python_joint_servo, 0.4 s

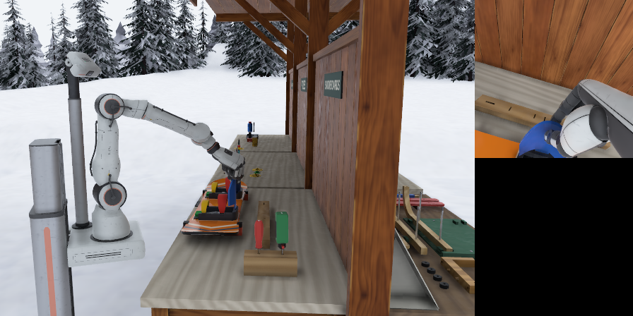R joints -11 -4 118 -30 30 55, 633 113 229, 18 31 -94, 88 -47 2, 0, tips 21 56 176, 24 77 179, 9 64 89, -14 61 80, -31 60 73. Torso joints 451. Base. Camera 46 -1780 677, 30 94 -17, 95 -30 0
arm.servo_j([-0.194, -0.064, 2.059, -0.525, 0.519, 0.960])
arm.gripper.move(0.000)
arm.move_thumb(0.021, 0.056, 0.176)
arm.move_index(0.024, 0.077, 0.179)
arm.move_middle(0.009, 0.064, 0.089)
arm.move_ring(-0.014, 0.061, 0.080)
arm.move_little(-0.031, 0.060, 0.073)
torso.move(0.451)
base.move(0.000, 0.000, 0.000)

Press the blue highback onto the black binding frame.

arm.servo_j([-0.202, -0.052, 2.077, -0.579, 0.500, 1.042])
arm.move_thumb(0.030, 0.095, 0.158)
arm.move_index(0.032, 0.034, 0.156)
arm.move_ring(-0.015, 0.061, 0.079)
arm.move_little(-0.030, 0.059, 0.073)
